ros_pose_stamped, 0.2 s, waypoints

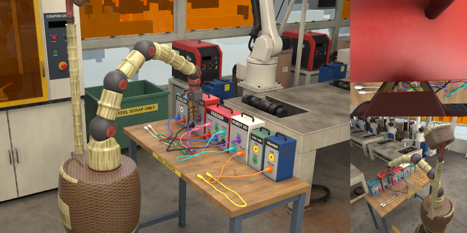R 674 181 125, 5 0 -100, 1 -100 0, 29. Base. Camera -619 -1742 958, 49 81 -34, 86 -51 1
pose: {position: {x: 0.6737, y: 0.1810, z: 0.1250}, orientation: {x: 1.000, y: 0.006, z: 0.024, w: 0.000}}
gripper: {position: 0.0291}
base: {forward: 0.0000, left: 0.0000, turn_left: 0.000}

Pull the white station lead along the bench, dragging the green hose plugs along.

pose: {position: {x: 0.6628, y: 0.1850, z: 0.1537}, orientation: {x: 1.000, y: 0.006, z: 0.024, w: 0.000}}
base: {forward: 0.0001, left: 0.0000, turn_left: 0.000}
